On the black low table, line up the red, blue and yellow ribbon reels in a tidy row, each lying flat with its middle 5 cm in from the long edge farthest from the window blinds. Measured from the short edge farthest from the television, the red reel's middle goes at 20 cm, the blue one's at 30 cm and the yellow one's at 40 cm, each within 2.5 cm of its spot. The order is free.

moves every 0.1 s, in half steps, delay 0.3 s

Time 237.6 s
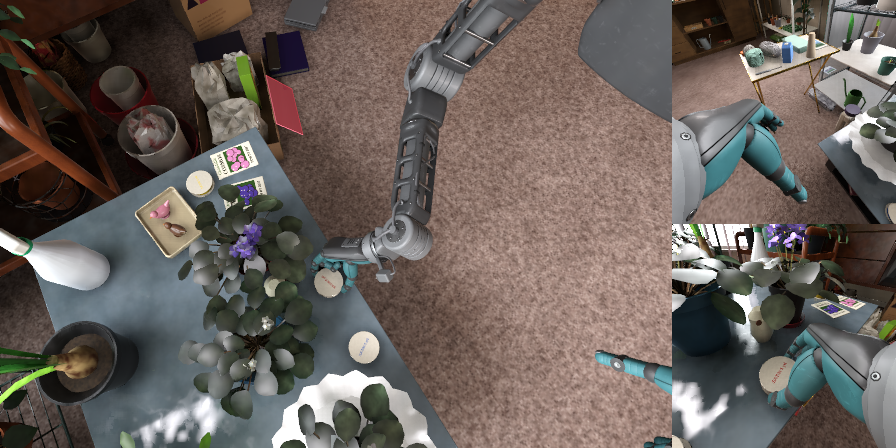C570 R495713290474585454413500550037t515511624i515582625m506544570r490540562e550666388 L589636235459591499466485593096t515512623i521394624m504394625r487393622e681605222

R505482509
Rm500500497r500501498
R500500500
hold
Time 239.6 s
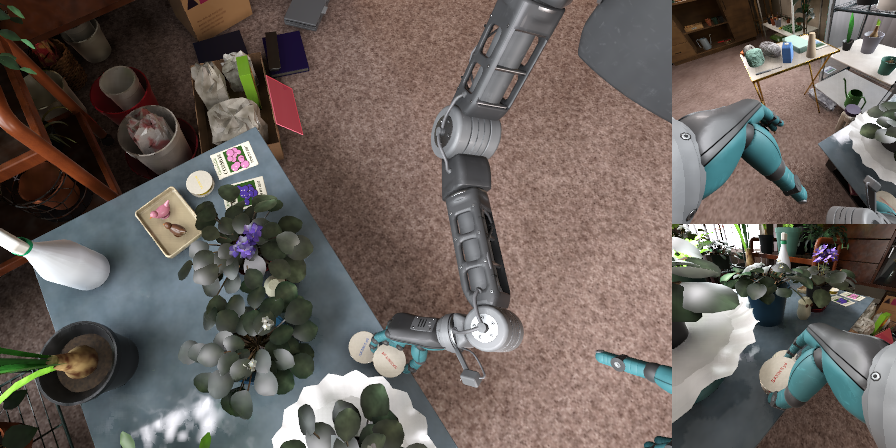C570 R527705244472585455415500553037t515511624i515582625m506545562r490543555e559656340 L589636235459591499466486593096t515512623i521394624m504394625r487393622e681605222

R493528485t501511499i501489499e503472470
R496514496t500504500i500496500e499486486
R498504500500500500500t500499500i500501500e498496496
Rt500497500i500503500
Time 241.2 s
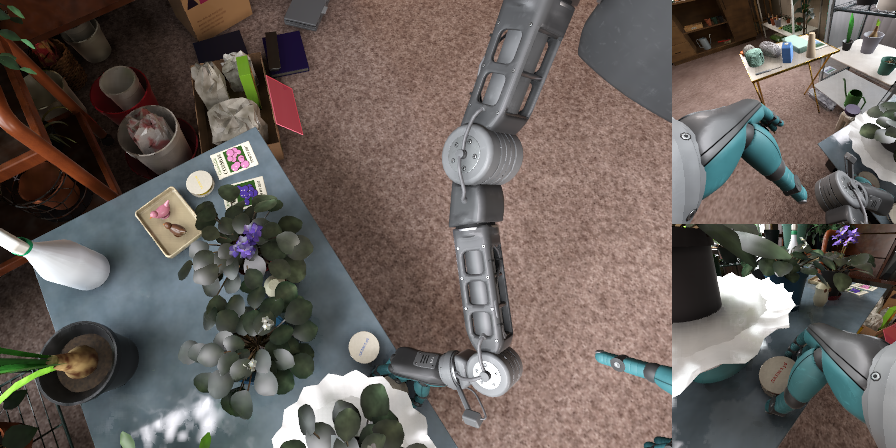C570 R527714234472585455415500553051t515502624i515592625m506543574r490540566e560646328 L589636235459591499466485593096t515512623i521394624m504394625r487393622e681605222

R493458572500504498500
R479474588502506498500
R466490597504506498500
R462500599502506498500
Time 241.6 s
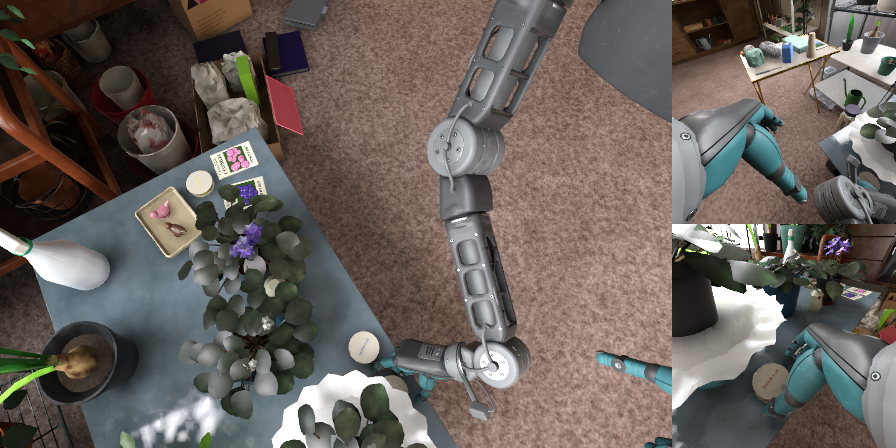C570 R528706241472585455416500554057t515498624i515596625m506543574r490540566e550653340 L589636235459591500466485593096t515512623i521394624m504394625r487393622e681605222

R460500598502506498500e457512588
R460500598504506498500e459504586
R458500596504506496500e463502585
R458502596502506496500e467498585
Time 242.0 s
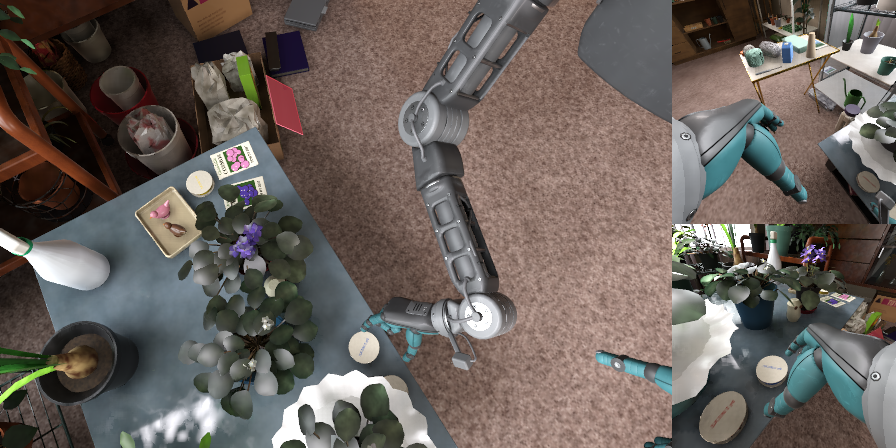C570 R521704262472586458418501557057t515497624i515596625m506543574r490540566e540657359 L589636235459591500466485593096t515512623i521394624m504394625r487393622e681605222

R456502596502506498500e471492585
R454504594504508498500e473486584
R452504594504508498500e474482580
R450504591504506498500e476476582
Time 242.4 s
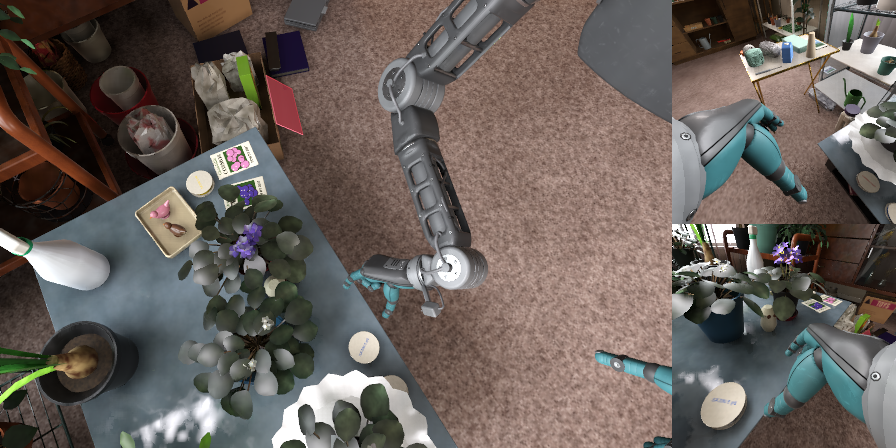C570 R513704281472587460420501560057t515497624i515596625m506543574r490540566e534657373 L589636235459591500466485593096t515512623i521394624m504394625r487393622e681605222

R446504591502506498500e478470580
R443502589502506496500e478464576
R441502586504506496500e479460570
R437504584504506498500e481458564
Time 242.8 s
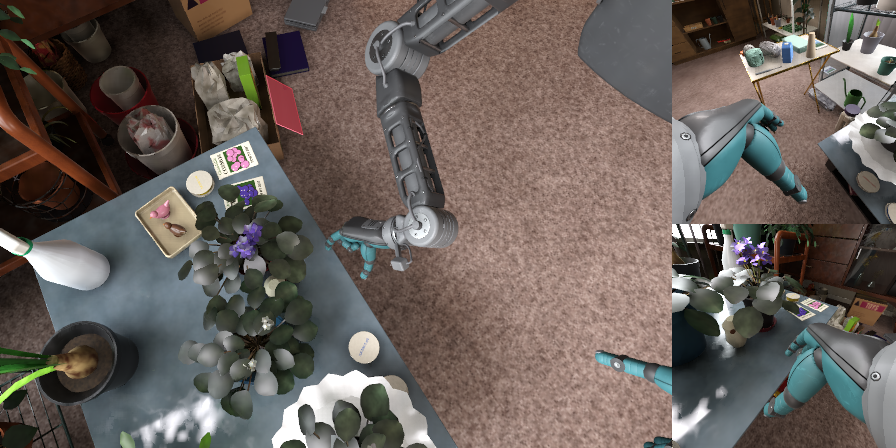C570 R503705301471589464423501564057t515497624i515596625m506543574r490540566e529653392 L589636235459591500466485593096t515512623i521394624m504394625r487393622e681605222

R434504580502506498500e482454560
R430502577502506498500e483452552
R426500575502506498500e483452547
R422500572502506496500e484454539
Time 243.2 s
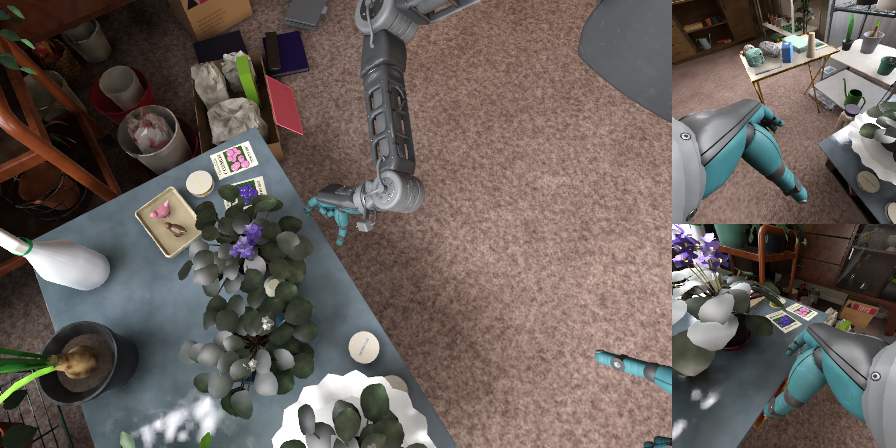C570 R488706323472590468426501568057t515497624i515596625m506543574r490540566e523642411 L589636235459591500466485593096t515512623i521394624m504394625r487393622e681605222

R419502568504506496500e487456531
R415500562504506498500e488462521
R414500557502506498500e489470513
R408500551502506496500e490480503
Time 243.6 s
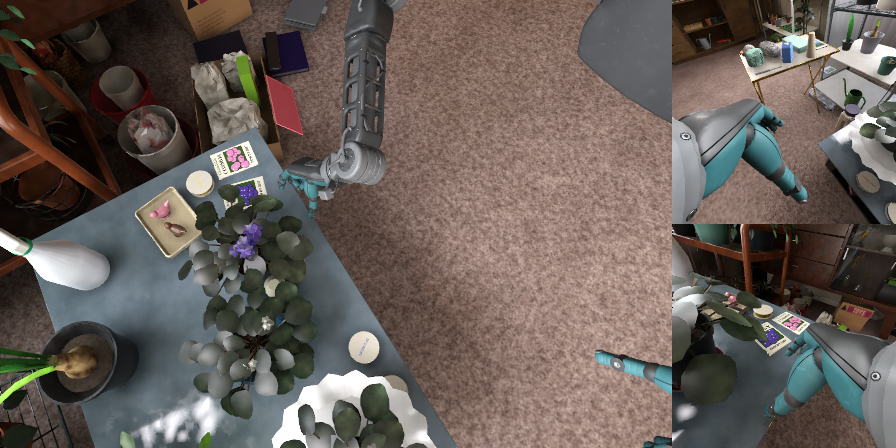C570 R472706339472591471430501571057t515497624i515596625m506543574r490540566e520632419 L589636235459591500466485593096t515512623i521394624m504394625r487393622e681605222

R403498542502506498500e489492491
R402498530502508498500e490504479
R401498522502506498500
R406496511502506498500
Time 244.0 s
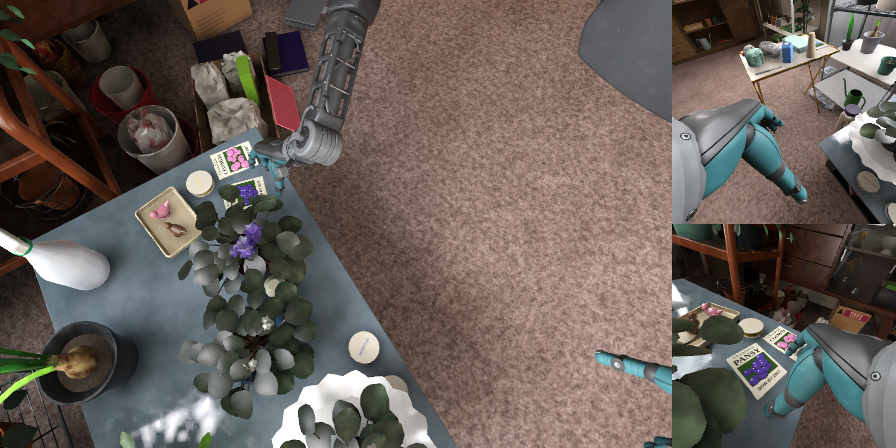C570 R455706350473593474432501574057t515497624i515596625m506543574r490540566e518628421 L589636235459591500466485593096t515512623i521394624m504394625r487393622e681605222

R417498504502506498500
R434498499502504498500
R450500497
R474500497502502500500
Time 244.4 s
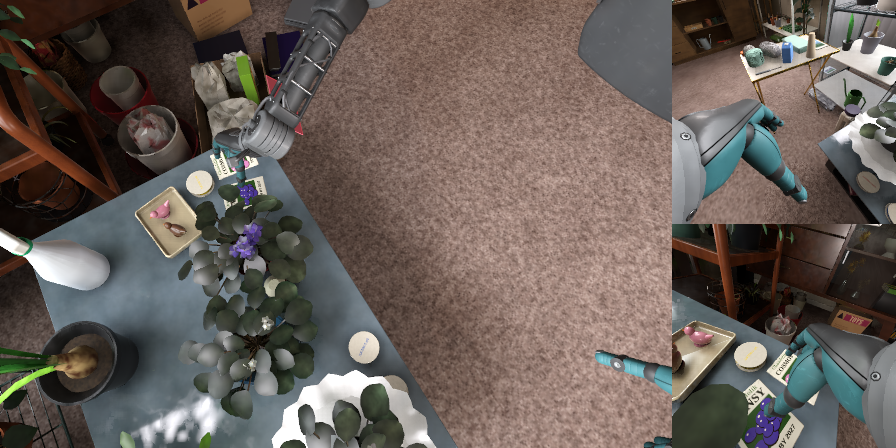C570 R431706355473594477437501577057t515498624i515596625m506543574r490540566e515631411 L589636235459591499466486593096t515512623i521394624m504394625r487393622e681605222

R492500499
hold
hold
R491510493t500501500i500499500
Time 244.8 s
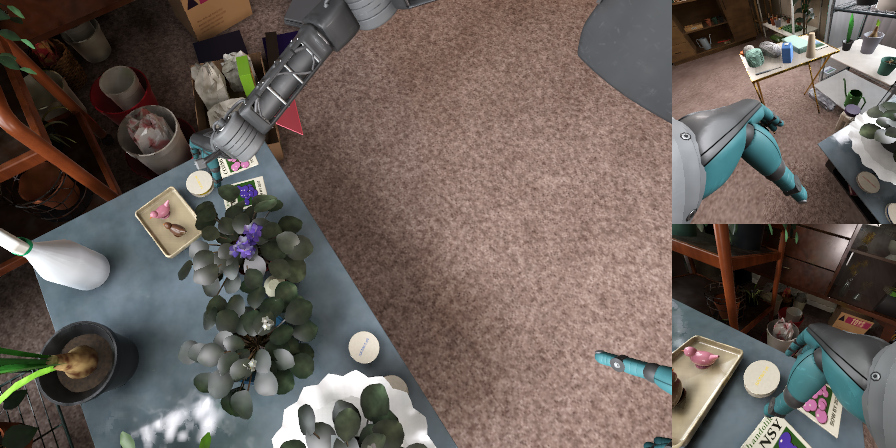C570 R422705355474594478438501578057t515498624i515596625m506543574r490540566e514633405 L589636235459591499466486593096t515512623i521394624m504394625r487393622e681605222

R479522486t500505501i500495501m500500499
R476530481t500503500i500497500m500501500
R480530484t500505501i500495501m500500499
R487528491t501509501i501491501m500500497r500500497
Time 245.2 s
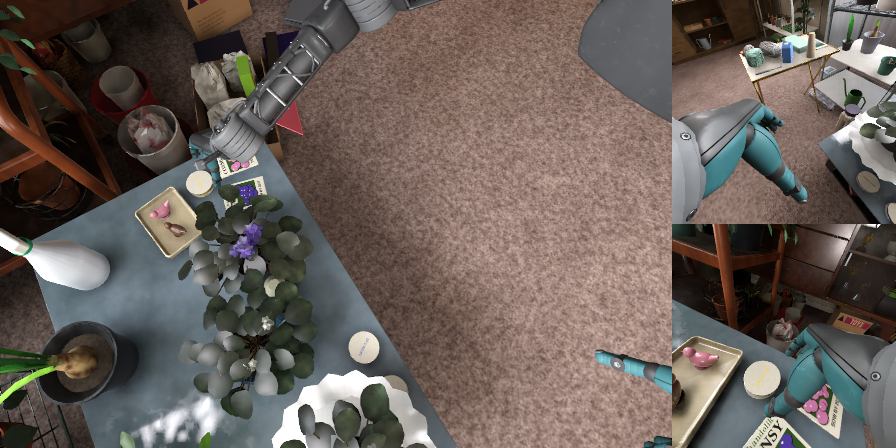C570 R420707354474594478438501578056t515498624i515595625m506543574r490540566e514634401 L589636235459591500466485593096t515512623i521394624m504394625r487393622e681605222

R492522495t500501500i500498500m500499500r500501500
R496512498t500505500i500495500m500500499r500500499
Rt500494499i500506499m500500502r500500502
Rt500496499
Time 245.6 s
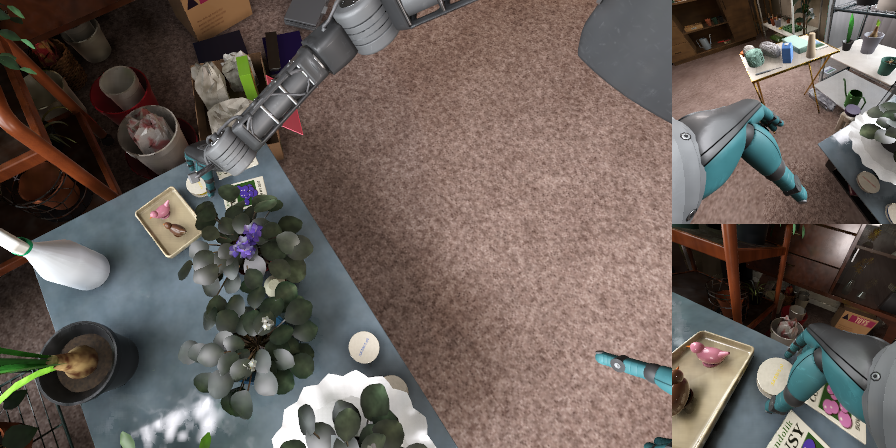C570 R417713351474594478438501578048t515504625i515589626m506543573r490540565e514637394 L589636235459591499466486593096t515512623i521394624m504394625r487393622e681605222

Rt500501499i500498499
Rt500510500i500490500
Rt500512500i500489500
Rt500502500i500499500
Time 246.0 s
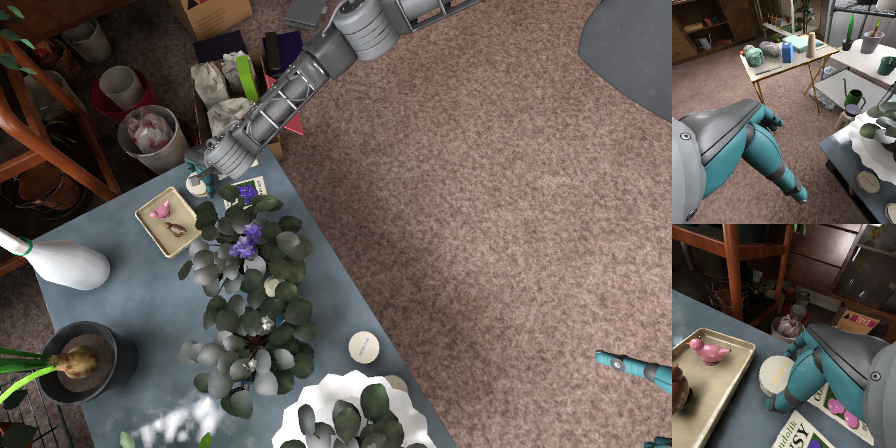C570 R416714351473594478438500578050t515502625i515591626m506543574r490540566e514637392 L589636235459591499466485593096t515512623i521394624m504394625r487393622e681605222

Rt500503500i500496500m500500499r500500499
Rt500509499i501490499m500500497r500500497
R500498500t500514499i501485499
R502486502i501487499m500500497r500500497
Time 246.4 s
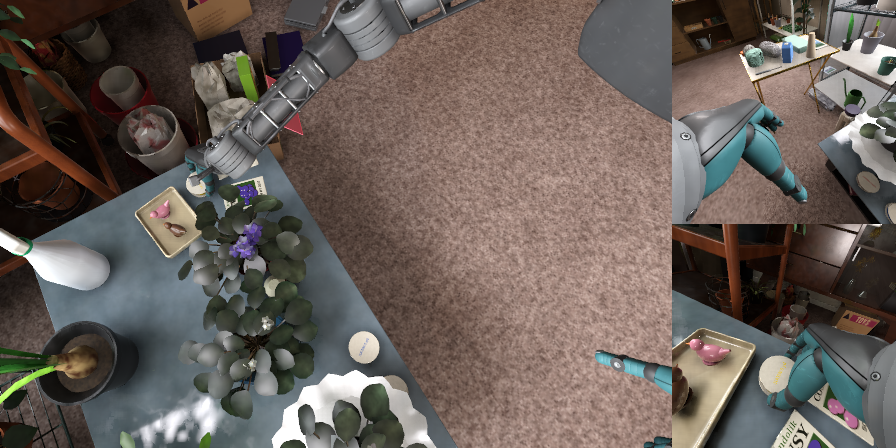C570 R416714351473594478438500579040t515509625i515584626m506543574r490540566e514637392 L589636235459591499466485593096t515512623i521394624m504394625r487393622e681605222

R505474507t501516499i501485499m500500497r500500497
R509470509m500500497
R507472509m500500497r500500497
R504482504i501485498m500500497r500501497
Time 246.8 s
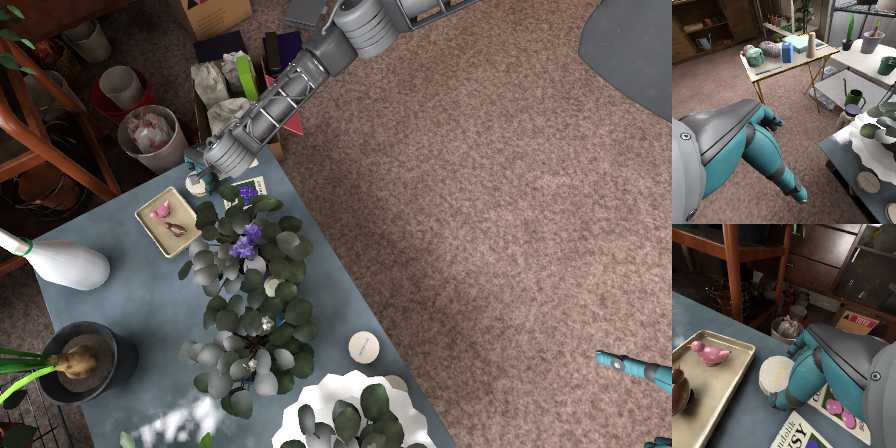C570 R417711351473594478438500579038t515510624i515582625m506543570r490540562e513636395 L589636235459591499466485593096t515512623i521394624m504394625r487393622e681605222

R502494500500498500500
Rm500500497r500501497
hold
R504498500
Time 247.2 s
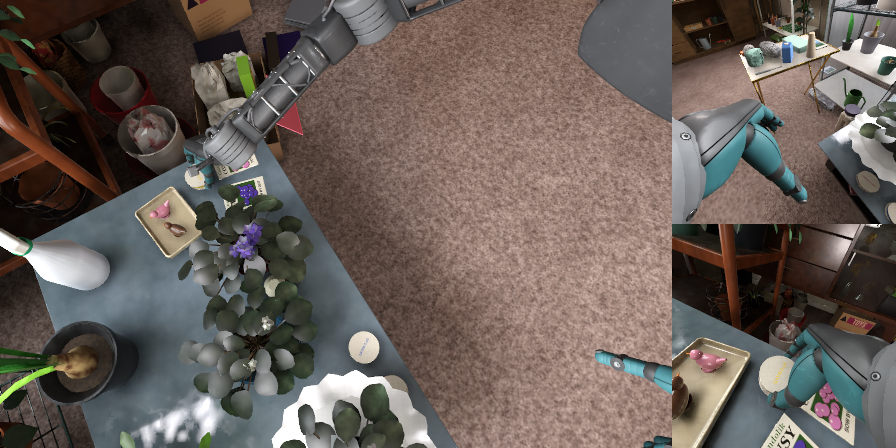C570 R418707352473594478438500578038t515510625i515582625m506543566r490541558e513635399 L589636235459591499466485593096t515512623i521394624m504394625r487393622e681605222

R524494502500498500500m500501498r500501499
R548490507500494500500e504482555
R574488508500492500500e507472573
R592484505500490500500
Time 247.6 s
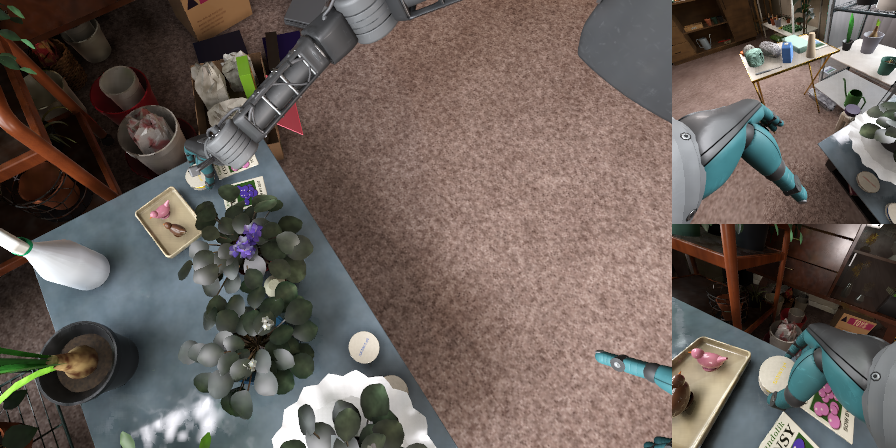C570 R420707352473594478437500578038t516510625i515582625m506544564r490542556e514635402 L589636235459591499466485593096t515512623i521394624m504394625r487393622e681605222

R603486494500488500500
R604490485500486500500
R602496470500486498500
R600500462500488498500
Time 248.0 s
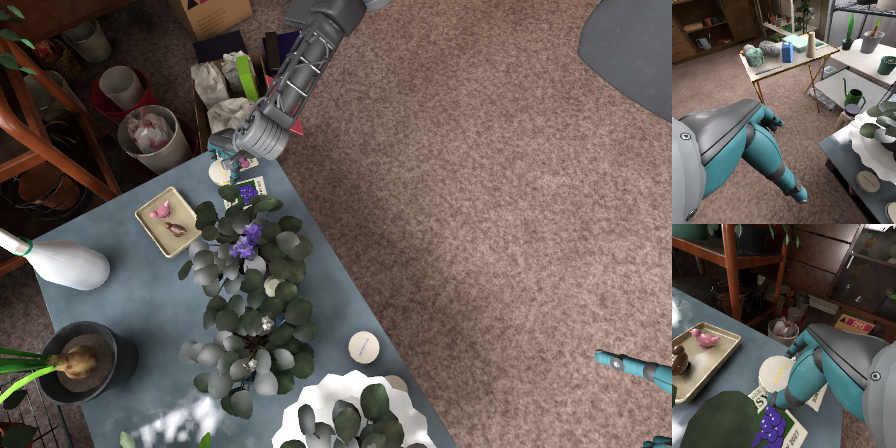C570 R439704353474594476432500573038t516510625i515582625m506544563r490542556e516628417 L589636235459591500466485593096t515512623i521394624m504394625r487393622e681605222

R595504451500488500500
R592508443500488500500e507520491
R591510439500488498500
R587506437500486498500
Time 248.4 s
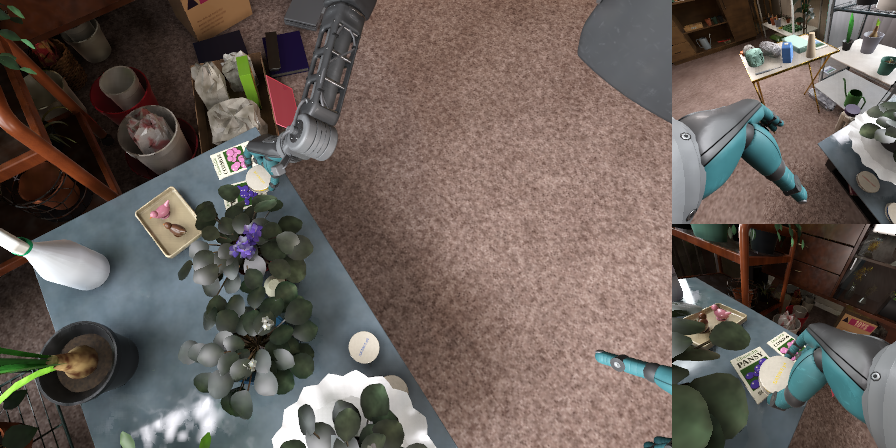C570 R458703347477594475426500567038t516510625i515582625m506544563r490542556e517626422 L589636235459591500466485593096t515512623i521394624m504394625r487393622e681605222

R585504434500486500500
R582502430500488500500
R578502426500488500500e513546453
R572502421500488500500e511544447
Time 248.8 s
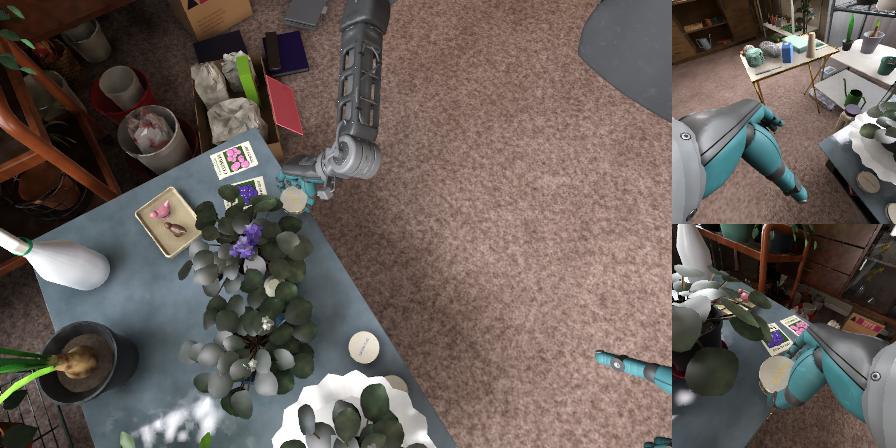C570 R478705334480594473419500559038t516510625i515582625m506544563r490542556e519632419 L589636235459591499466486593096t515512623i521394624m504394625r487393622e681605222

R559502412500488500500e513546435
R548504404500488498500
R532508399500486498500t499516498m500501500r500501500
R519512395500486500500
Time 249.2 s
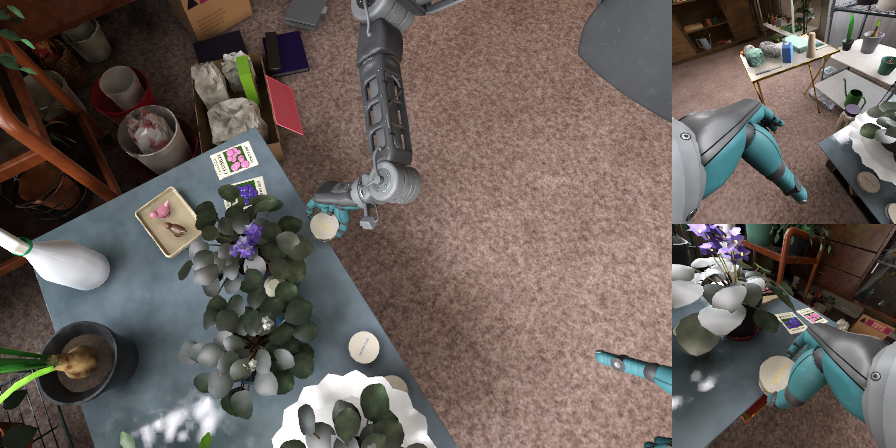C570 R496705315482594471414500551038t516510625i515582625m506544563r490542556e523645405 L589636235459591499466486593096t515512623i521394624m504394625r487393622e681605222

R509514396500488500500
R502516402498488500500e511512415
R498520417498490500500e509506429
R496524437e512504441
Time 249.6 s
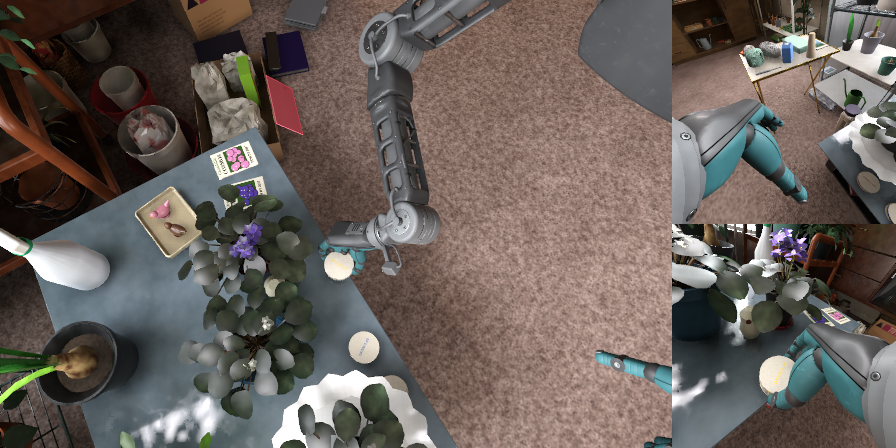C570 R501707295485594470410500543038t514510624i515582625m506545563r490543556e526651391 L589636235459591499466486593096t515512623i521394624m504394625r487393622e681605222

R496526461500498500500
R498524482500498500500
R499516494t502515499
hold
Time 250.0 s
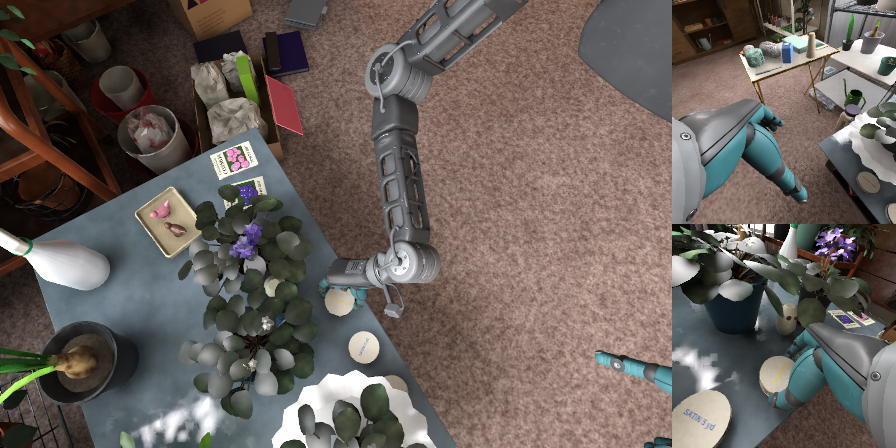C570 R501712278487594469407500538038t514510624i515582625m506545563r490543556e529653375 L589636235459591499466486593096t515512623i521394624m504394625r487393622e681605222

hold
hold
Rt500512499i501489499
Rt500504500i500496500
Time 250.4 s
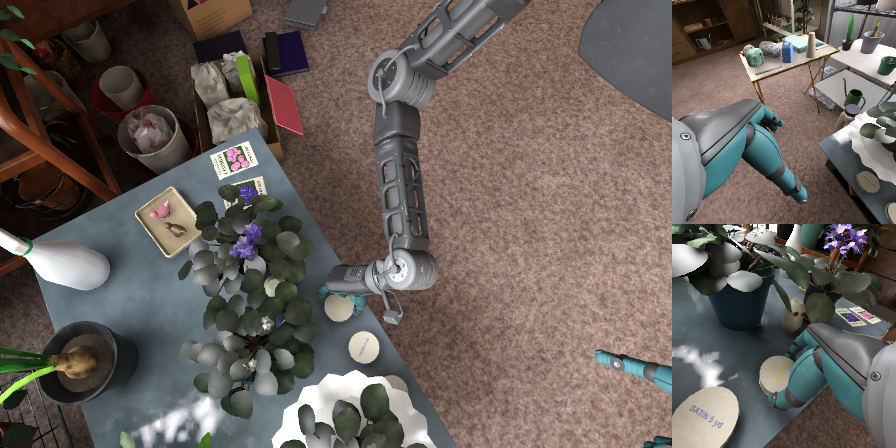C570 R500714277488594468407500537039t515510624i515582625m506545563r490543556e530654372 L589636235459591499466485593096t515512623i521394624m504394625r487393622e681605222

Rt500499500i500501500
Rt500497500i500503500
Rt500495500i500505500
Rt500491500i500510500m500499505r500498504
Ri500507500m500498507r500499505
Rt500494500m500498507r500499505
R500496500t500499500m500500506r500499505
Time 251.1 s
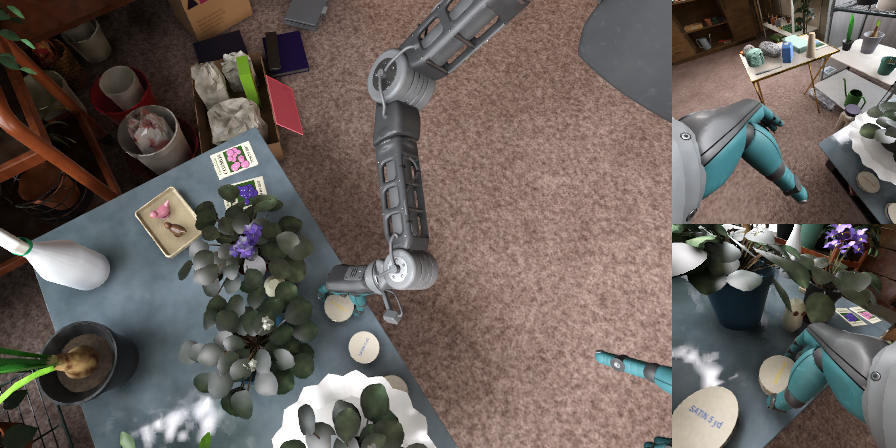C570 R500715277488594468407500537045t515506624i515586625m506545563r490543556e530654372 L589636235459591499466485593096t515512623i521394624m504394625r487393622e681605222

R501480506t500502500m500500505r500499505
R507460515r500499504
R516442524500498500500
R525430529500494500500
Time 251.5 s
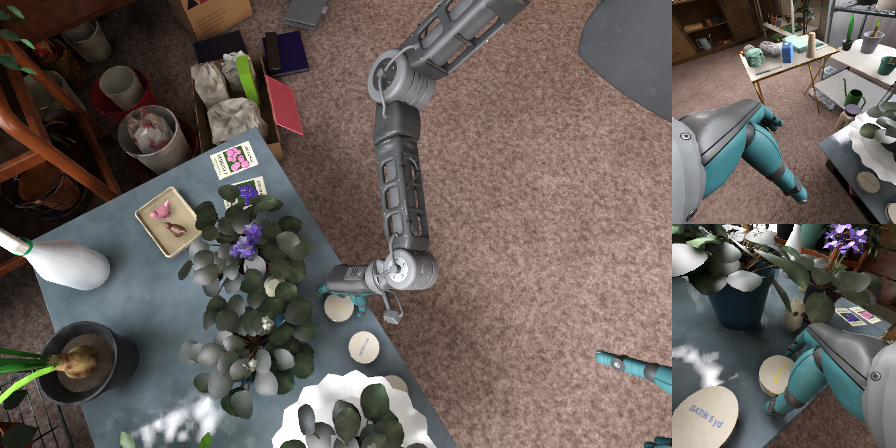C570 R500714277487594469407500537053t515499624i515592625m506543572r490541563e530654372 L589636235459591499466485593096t515512623i521394624m504394625r487393622e681605222

R541430532498492502500e480488540
R553434534498488502500
R555440534500488500500
R551446529500488500500
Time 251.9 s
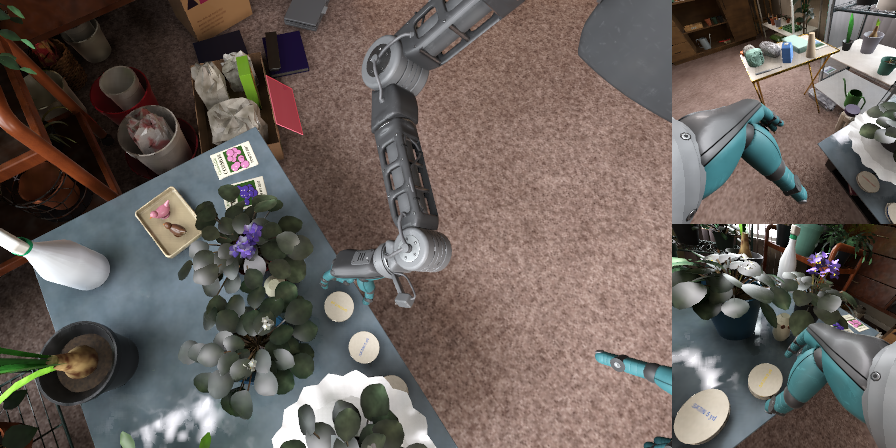C570 R506699283488594467406500534051t515502624i515592625m506543574r490541566e526652381 L589636235459591500466485593096t515512623i521394624m504394625r487393622e681605222

R544458525500490500500
R534468520500492500500
R519482510
R506494503
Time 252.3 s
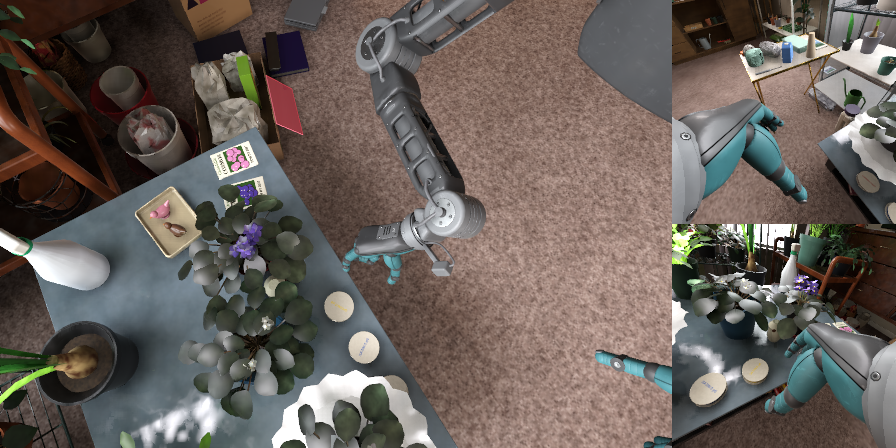C570 R516688289490593466403500526051t515502624i515592625m506543574r490541566e525650387 L589636235459591500466485593096t515512623i521394624m504394625r487393622e681605222

hold
hold
hold
hold
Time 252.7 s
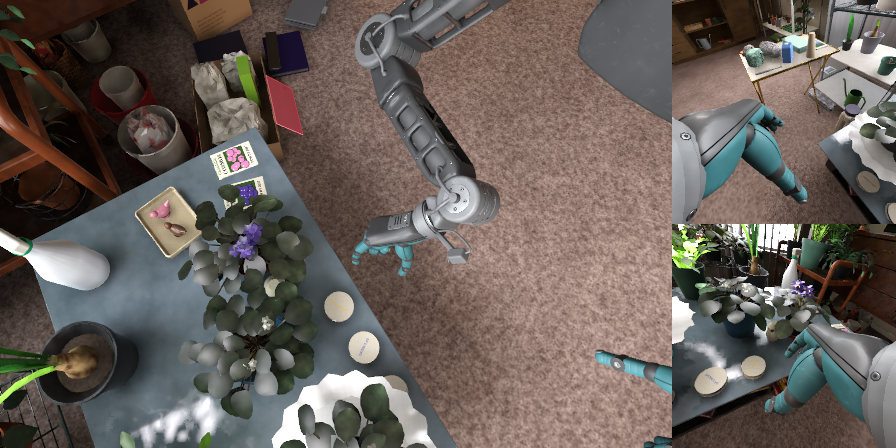C570 R520685291491593465403500524051t515502624i515592625m506543574r490541566e524650389 L589636235459591499466485593096t515512623i521394624m504394625r487393622e681605222

hold
hold
hold
hold
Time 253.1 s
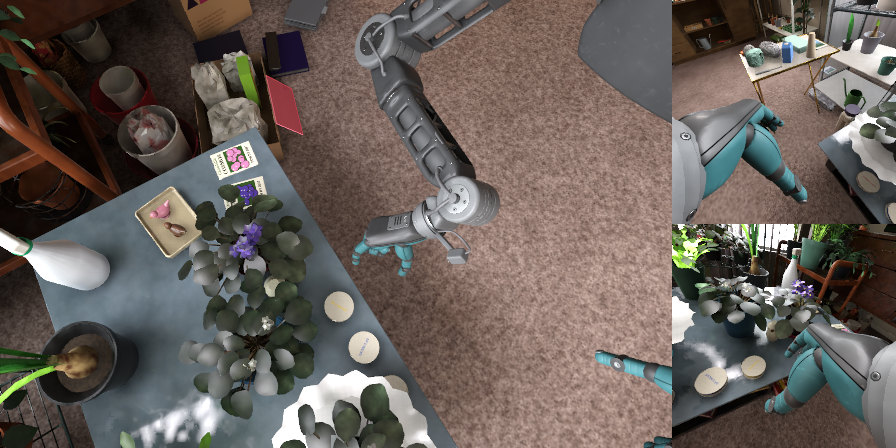C570 R520685291491593465403500524051t515502624i515592625m506543574r490541566e524650389 L589636235459591499466485593096t515512623i521394624m504394625r487393622e681605222

hold
hold
hold
hold
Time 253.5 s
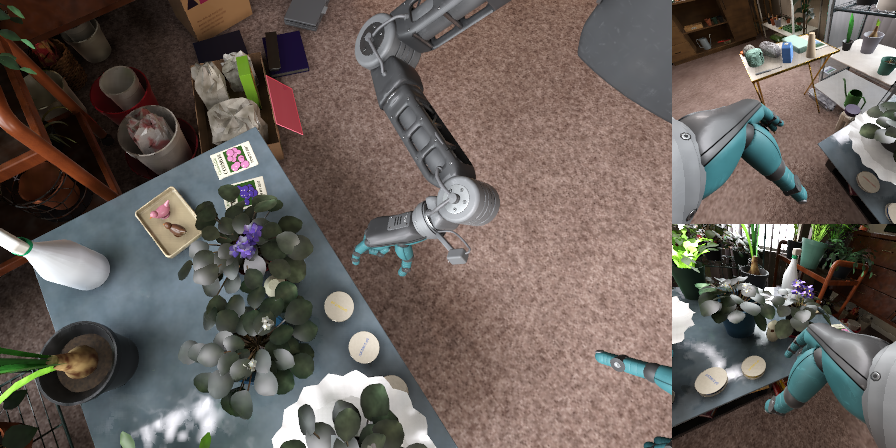C570 R520685291491593465403500524051t515502624i515592625m506543574r490541566e524650389 L589636235459591499466485593096t515512623i521394624m504394625r487393622e681605222

done
